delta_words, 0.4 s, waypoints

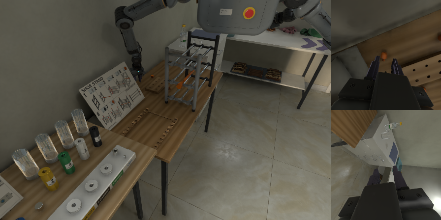R 674 394 1468, -39 50 77, -25 -87 43, 40. L -217 787 1363, -8 98 17, 86 -1 51, 36. Base. Camera 862, 0 62 78, 100 0 0

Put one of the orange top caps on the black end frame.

R right 0 L left 9 down 53 away 7 tipnear 1 ccw 1 B500500500
